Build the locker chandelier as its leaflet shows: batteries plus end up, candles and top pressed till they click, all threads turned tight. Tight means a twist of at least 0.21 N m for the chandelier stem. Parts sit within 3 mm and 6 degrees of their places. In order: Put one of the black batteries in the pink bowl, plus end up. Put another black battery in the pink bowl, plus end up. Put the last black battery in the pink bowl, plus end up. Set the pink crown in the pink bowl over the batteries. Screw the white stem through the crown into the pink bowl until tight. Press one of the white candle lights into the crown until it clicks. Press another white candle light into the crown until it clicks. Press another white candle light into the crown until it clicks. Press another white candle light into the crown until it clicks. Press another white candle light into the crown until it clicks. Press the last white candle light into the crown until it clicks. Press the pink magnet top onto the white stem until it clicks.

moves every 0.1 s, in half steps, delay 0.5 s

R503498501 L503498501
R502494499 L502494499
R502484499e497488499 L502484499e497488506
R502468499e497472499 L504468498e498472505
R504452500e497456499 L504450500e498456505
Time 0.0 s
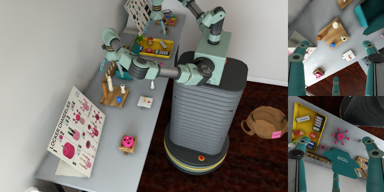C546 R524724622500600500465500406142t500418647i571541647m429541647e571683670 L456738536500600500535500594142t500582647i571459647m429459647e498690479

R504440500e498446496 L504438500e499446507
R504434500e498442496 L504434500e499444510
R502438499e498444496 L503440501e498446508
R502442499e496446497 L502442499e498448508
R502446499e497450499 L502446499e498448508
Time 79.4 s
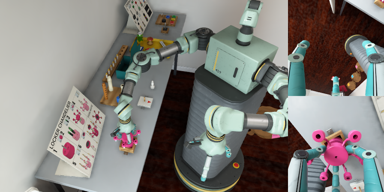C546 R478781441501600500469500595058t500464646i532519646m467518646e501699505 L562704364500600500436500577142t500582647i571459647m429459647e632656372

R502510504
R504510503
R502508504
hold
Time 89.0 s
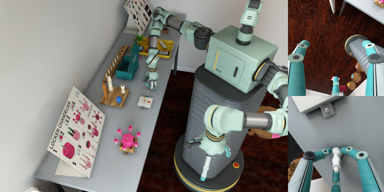C546 R515800562500600500457500590025t500480647i519511647m483510647e529691610 L562704364500600500436500577142t500582647i571459647m429459647e632656372

R504452498500498500500
R502434495500494500500
R498416483502486499500
R490406465502480499500
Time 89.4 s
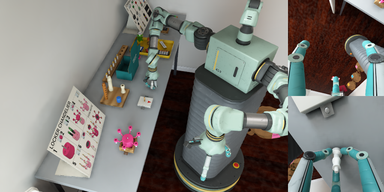C546 R515800562500600500457500590024t500480646i519511646m484510646e530691611 L562704364500600500436500577142t500582647i571459647m429459647e632656372

R481412435500474500500t500509496i489495495m510492495
R471424409500472500500t500510496i488494494m511491494
R467444388500470500500t500511495i487493493m513491493
R465456380500470500500t500507497i491495496m509494495
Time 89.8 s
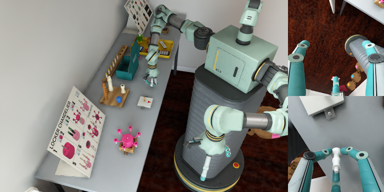C546 R515792561500600500455500589024t500480646i519511646m484510646e533690613 L562704364500600500436500577142t500582647i571459647m429459647e632656372

R465468378500470500500
R464472376500470500500
R464478376500470500500t500508497i492495497
R464480376500470500500
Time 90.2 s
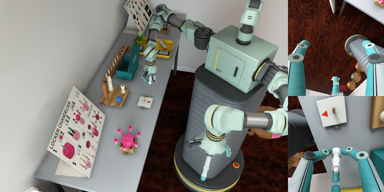C546 R511777550500600500442500581024t500481646i518511646m483509646e532689612 L562704364500600500436500577142t500582647i571459647m429459647e632656372

R463482374499470503500
R465482373499470503500
R465486373498472501500e445494373
R465486373500472500500e453490371
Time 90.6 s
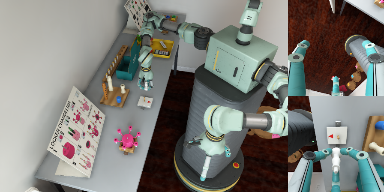C546 R504772528500600500428500569024t500480646i518511646m483509646e516692597 L562704364500600500436500577142t500582647i571459647m429459647e632656372

R463488374500470500500e462490371
R464488376498470501500e471498368
R464490376498470501500e480502372
R464490376498470501500e487498368
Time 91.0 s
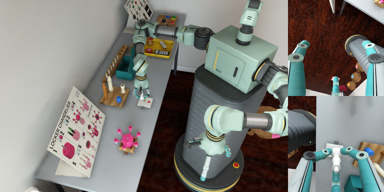C546 R497769504500600500415500553024t500480646i519511646m483510646e500693572 L562704364500600500436500577142t500582647i571459647m429459647e632656372

R466492375498470501500i490495496m509493496e495502366
R464492376499470503500i491495496
R466494379499472503500i490495496
R468496387499474503500t500510496i489494495m511493495
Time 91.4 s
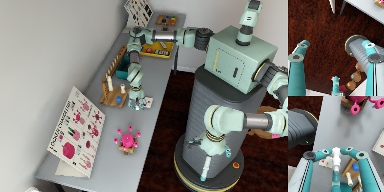C546 R490768481500600500407500537024t500480646i519511646m483510646e495692550 L562704364500600500436500577142t500582647i571459647m429459647e632656372

R472500403498478501500t500511495i488493494m513492494
R477502419498482501500i488493494m513492493
R485506442
R491508462t500507497i492495496m509494496
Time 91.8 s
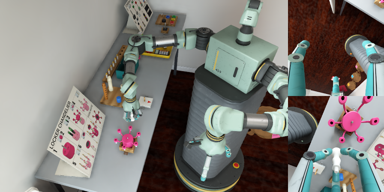C546 R483767459500600500402500520024t500480646i518511646m483509647e494691527 L562704364500600500436500577142t500582647i571459647m429459647e632655372

R495504482
hold
Rt500508497
hold
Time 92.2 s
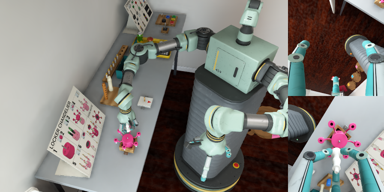C546 R479768445500600500400500509024t500481646i518511646m483510647e497692513 L562704364500600500436500577142t500582647i571459647m429459647e632655372

hold
hold
hold
R502498504
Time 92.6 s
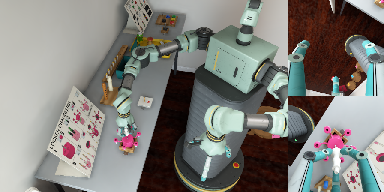C546 R477769441500600500400500508024t500480646i518511646m483510647e499693507 L562704364500600500436500577142t500582647i571459647m429459647e633655372

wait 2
R503500505
R505502509
R506506511
R504508507
R503510505
R502510504
R504510503
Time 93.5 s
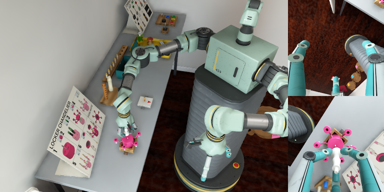C546 R477769441500600500400500508024t500480646i518511646m483510647e499693508 L562704364500600500436500577142t500582647i571459647m429459647e632655372

R503510501
R503510501
R501510502
R502510504
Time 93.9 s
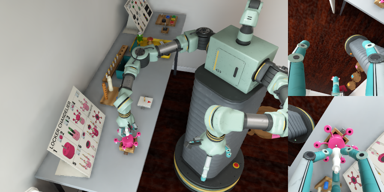C546 R478771442500600500400500508024t500480646i518511646m483510647e499695508 L562704364500600500436500577142t500582647i571459647m429459647e632655372

R502510504
R502510504
R501510502
R501508502
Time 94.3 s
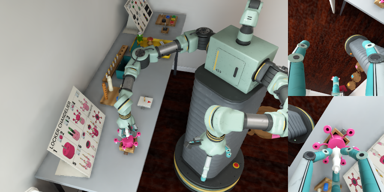C546 R478773442500600500400500508024t500480646i518511646m483510647e499696508 L562704364500600500436500577142t500582647i571459647m429459647e632655372

R504508503
R504508503
R502510504
R502508504
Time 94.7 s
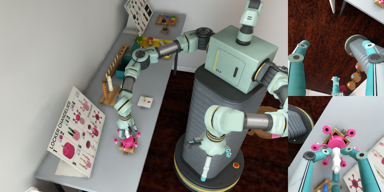C546 R478775442500600500400500508024t500480646i518511646m483510647e499697508 L562704364500600500436500577142t500582647i571459647m429459647e632655372

R502508504
R502496504
R502496504t500509496i491494496m511493494
hold
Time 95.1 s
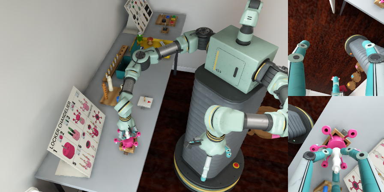C546 R478777442500600500400500508024t500480646i518511646m483510647e500699507 L562704364500600500436500577142t500582647i571459647m429459647e632655372

R501498502
Rm510493495
hold
Ri491495496m509493495
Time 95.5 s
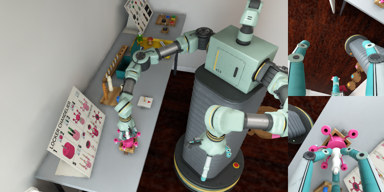C546 R478778442500600500400500508024t500480646i518511646m483510647e500699507 L563704364500600500436500577142t500582647i571459647m429459647e632655372

R502496504t500508497m509494496
R502492504
R502488504
R503484501i492495497
R503486501
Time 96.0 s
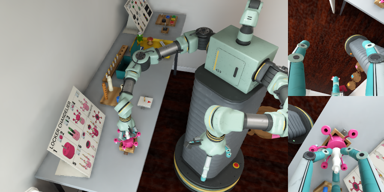C546 R478778442500600500400500508024t500480646i519511646m483509646e500699507 L562704364500600500436500577142t500582647i571459647m429459647e632655372

hold
hold
hold
hold
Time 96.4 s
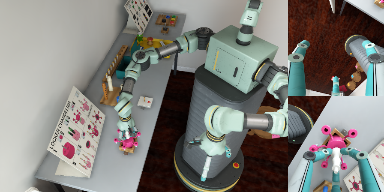C546 R478777442500600500400500508024t500480646i519511646m483510647e500698508 L562704364500600500436500577142t500582647i571459647m429459647e632655372

R503500501
R503502501
R504504500
R503504501
R502506504
R502508504
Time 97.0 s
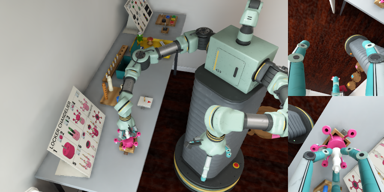C546 R478776442500600500400500508024t500480646i519511646m483510647e500698507 L562704364500600500436500577142t500582647i571459647m429459647e632655372

R502508504
R502508504
R501506502
R502506504
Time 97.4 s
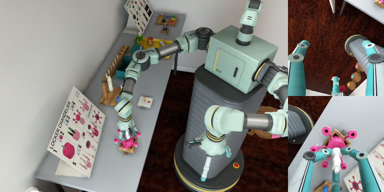C546 R478777442500600500400500508024t500480646i519511646m483510647e500698507 L562704364500600500436500577142t500582647i571459647m429459647e632655372

hold
R502496504
Ri490495495m509492495
hold
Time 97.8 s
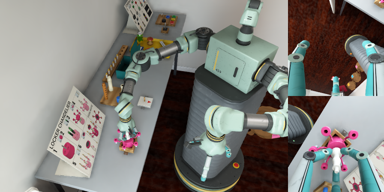C546 R478779442500600500400500508024t500480646i519511646m483510647e500699507 L562704364500600500436500577142t500582647i571459647m429459647e632655372

hold
hold
hold
R504498503500504500500i492495497m509494496
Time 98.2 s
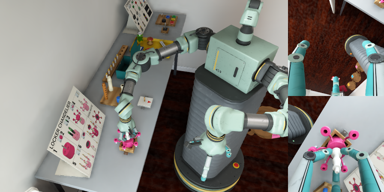C546 R478780442500600500400500508024t500481646i519511646m483510647e500700507 L563704364500600500436500577142t500582647i571459647m429459647e632655372

R503498501500532500500
R504500500500568500500
R504502500500598500500
R505502502500608500500
R504502503500610500500t500510496i489494495m511491495
R503502501500610500500t500511495i487494494m512491493
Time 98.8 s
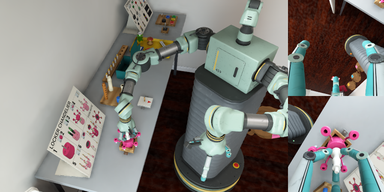C546 R478780442500600500400500509024t500480647i518511646m483509647e500700507 L562704364500600500436500577142t500582647i571459647m429459647e632655372

R503500501500610500500i486493494m512490493
R503500501500610500500
R503500501500610500500
R503502501500610500500
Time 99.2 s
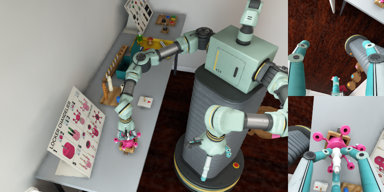C546 R478780442500600500421500561024t500481646i519511646m483510647e501701506 L563704364500600500436500577142t500582647i571459647m429459647e632655372

R503500501500612500500
R503500501500612500500
R503502501500610500500
R503502501500610500500
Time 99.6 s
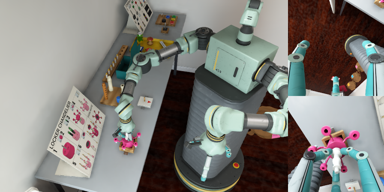C546 R478780441500600500467500594024t500481646i519511646m483510646e501703506 L562704364500600500436500577142t500582647i571459647m429459647e632655372

R503500501500610500500
R503500501500610500500
R503500501500610500500
R501500502500610500500
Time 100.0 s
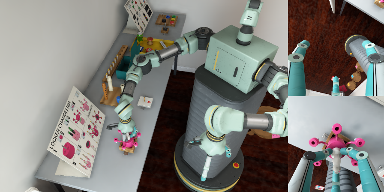C546 R478780441500600500541500591024t500481646i519511646m483510646e501705506 L562704364500600500436500577142t500582647i571459647m429459647e632655372

R501500502500610500500
R501502502500610500500
R501502502500610500500
R502500504500610500500
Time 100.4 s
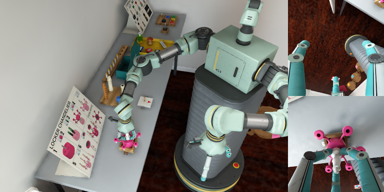C546 R478780441500600500584500554024t500481646i519511646m484510646e502707506 L562704364500600500436500577142t500582647i571459647m429459647e632655372

R502500504500610500500
R502502504500610500500
R502502504498610501500
R502500504498612501500
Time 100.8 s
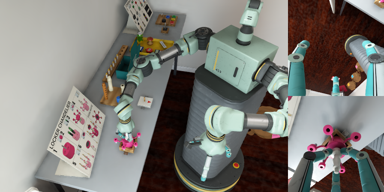C546 R477780441500600500598500482024t500481646i519511646m484510646e502710506 L562704364500600500436500577142t500582647i571459647m429459647e632655372

R503500505500612500500
R502500504500610500500
R502502504500610500500
R502500504500604500500
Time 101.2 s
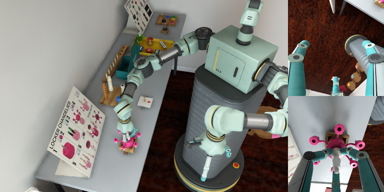C546 R477780441500600500573500431024t500481646i518511646m483509646e503711507 L562704364500600500436500577142t500582647i571459647m429459647e632655372

R503500505500574500500
hold
hold
hold
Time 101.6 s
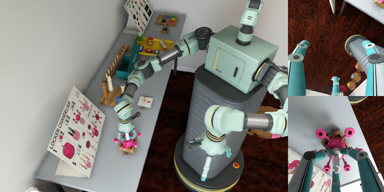C546 R477780441500600500514500401024t500481646i518511646m483509646e503714507 L563704364500600500436500577142t500582647i571459647m429459647e632655372

hold
Rt500506498i493497497m506495497
Rt500501500i499500500m501500500
Rt500499500i501501500m499501500
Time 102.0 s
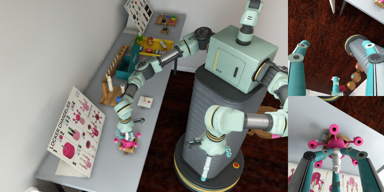C546 R478780442500600500466500406024t500481646i518511646m483509646e504716507 L563704364500600500436500577142t500582647i571459647m429459647e632655372

Rt500497500i502501500m498501500
R501502502t500496500i503502500m497501500
Rt500494500i505503500m494503500
Rt500495500
Ri502501500
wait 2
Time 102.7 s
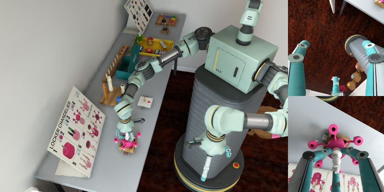C546 R477780442500600500466500406030t500477647i521512646m481511647e504717507 L562704364500600500436500577142t500582647i571459647m429459647e632655372

R502496504500478500500
R501496502500436500500
R501496502500398500500
R501496502500378500500
R501496502500372500500
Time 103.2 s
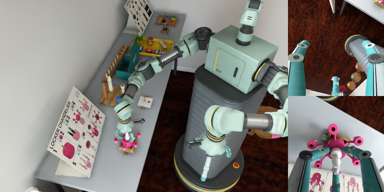C546 R477780442500600500466500406039t500472647i524514646m476514647e504717507 L563704364500600500436500577142t500582647i571459647m429459647e632655372

R503496501499370498500
R503496501499370498500
R503496501499372498500
R501498502498372501500
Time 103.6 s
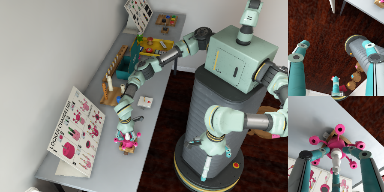C546 R477780442500600500505500400040t500472647i524514646m476514647e503714507 L562704364500600500436500577142t500582647i571459647m429459647e632655372

R501496502498372501500
R502498504500370500500
R502496504500370500500
R504498503500372500500
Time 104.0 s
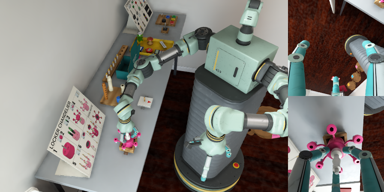C546 R477780441501600500574500433040t500472647i524514646m476514647e502710507 L562704364500600500436500577142t500582647i571459647m429459647e632655372

R503496501500372500500
R501496502500372500500
R502496504500370500500
R502496504500370500500
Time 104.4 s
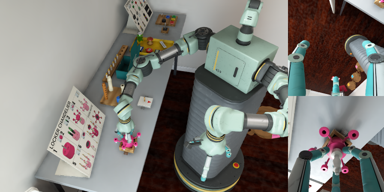C546 R477780441500600500600500494040t500472647i524514646m476514647e502708507 L562704364500600500436500577142t500582647i571459647m429459647e632655372

R502496504498370501500e502496495
R504498503500372500500
R501498502500372500500
R501498502500372500500
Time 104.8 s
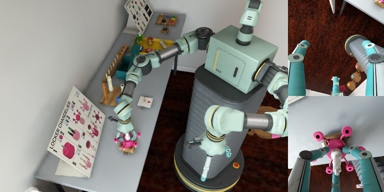C546 R477780441500600501569499573040t500472647i524514646m476514647e501704506 L562704364500600500436500577142t500582647i571459647m429459647e632655372

R501496502500372500500
R502496504500372500500
R502496504500370500500
R504498503500370500500
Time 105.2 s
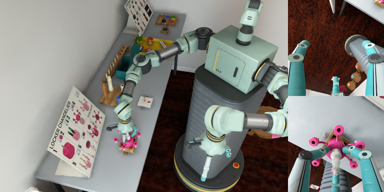C546 R477780441500600500507500600040t500472647i524514646m476514647e501703506 L562704364500600500436500577142t500582647i571459647m429459647e632655372

R504498503500370500500
R504498503500372500500
R502496504500372500500
R502496504500394500500
